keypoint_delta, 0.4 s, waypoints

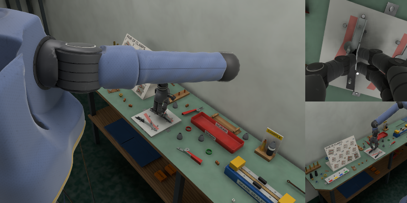R 82 1112 1286, 2 100 3, -62 4 -79, 0, tips 0 -9 177, 15 10 178, -15 9 178. Base. Camera 1163, 2 63 78, 100 -2 0

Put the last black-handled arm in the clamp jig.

R501504501499500500499500500t500524487i500483492m500481490 B500500500
